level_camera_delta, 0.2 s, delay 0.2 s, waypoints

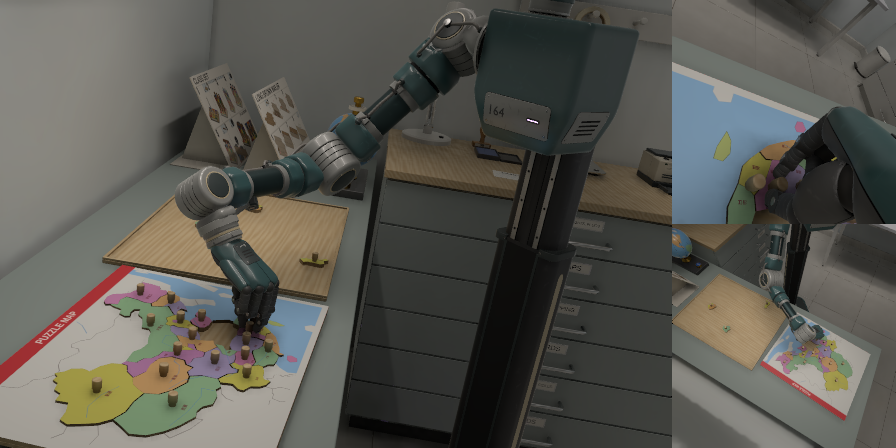R -62 529 960, 1 100 -4, 86 -3 -51, 3, tips 14 34 125, 16 58 126, 6 45 64, -10 42 58, -21 42 52. Base. Camera 564, 5 33 94, 99 -14 0

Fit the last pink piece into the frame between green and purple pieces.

R500481499501501501506t500495500i499505500r500499501l500500500 B501501500
